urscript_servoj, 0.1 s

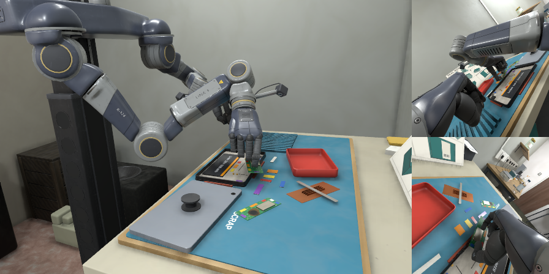R joints -39 43 11 77 -52 -115 75, 513 -81 873, 1 -3 -100, 37 -93 3, 18, tips 17 24 107, 17 68 108, 6 46 63, -10 43 56, -22 42 51. L joints 85 64 -124 133 -14 -25 65, 404 88 924, 50 -35 -79, -65 45 -61, 0, tips 21 -44 80, 17 -47 124, 6 -44 75, -10 -40 66, -22 -39 60. Torso joints 527. Base. Camera 683 -716 1140, -40 87 -28, 91 40 -5
servoj([-0.6758, 0.7478, 0.1834, 1.3432, -0.9056, -2.0117, 1.3009]) # right
rq_move(208) # right
set_thumb([0.017, 0.024, 0.107]) # right
set_index([0.017, 0.068, 0.108]) # right
set_middle([0.006, 0.046, 0.063]) # right
set_ring([-0.010, 0.043, 0.056]) # right
set_little([-0.022, 0.042, 0.051]) # right
servoj([1.4913, 1.1157, -2.1716, 2.3283, -0.2416, -0.4347, 1.1411]) # left
rq_move(255) # left
set_thumb([0.021, -0.044, 0.080]) # left
set_index([0.017, -0.047, 0.124]) # left
set_middle([0.006, -0.044, 0.075]) # left
set_ring([-0.010, -0.040, 0.066]) # left
set_little([-0.022, -0.039, 0.060]) # left
set_torso([0.527])
set_base([0.000, 0.000, 0.0000])

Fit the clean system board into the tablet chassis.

servoj([-0.8875, 0.8873, 0.5171, 1.1783, -1.1705, -2.0112, 1.4862]) # right
rq_move(248) # right
set_thumb([0.017, 0.037, 0.102]) # right
set_index([0.019, 0.055, 0.102]) # right
set_ring([-0.011, 0.043, 0.056]) # right
set_little([-0.021, 0.042, 0.051]) # right
servoj([1.4929, 1.1127, -2.1745, 2.3264, -0.2451, -0.4326, 1.1403]) # left
set_thumb([0.021, -0.045, 0.080]) # left
set_index([0.017, -0.048, 0.125]) # left
set_ring([-0.010, -0.041, 0.067]) # left
set_torso([0.528])
